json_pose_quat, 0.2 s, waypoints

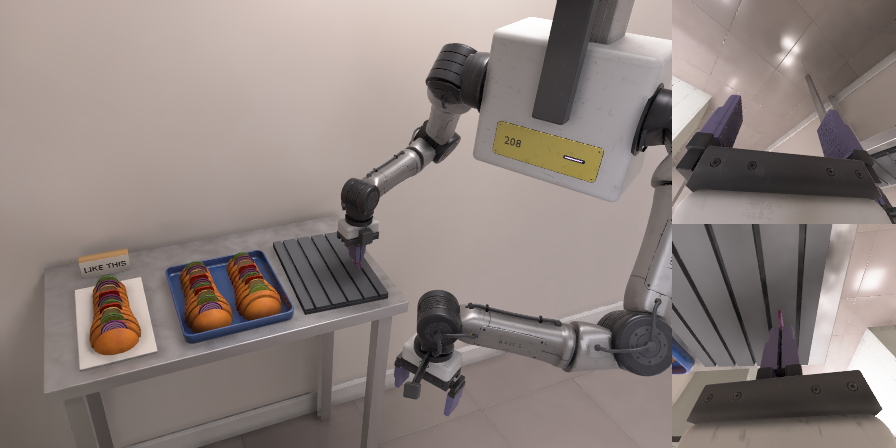R 133 -396 71, 0 0 -100, -92 40 0, 2. L 450 -3 106, 0 0 -100, 0 -100 0, 94. Camera 1164 311 917, -68 -51 -52, -62 78 4
{"right": {"position": [0.133, -0.396, 0.071], "rotation": [0.002, -0.548, 0.837, 0.000], "gripper": 0.002}, "left": {"position": [0.450, -0.003, 0.106], "rotation": [0.000, -1.000, 0.000, 0.000], "gripper": 0.094}}

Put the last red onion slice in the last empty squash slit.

{"right": {"position": [0.192, -0.413, 0.084], "rotation": [0.003, -0.671, 0.741, 0.000], "gripper": 0.004}}
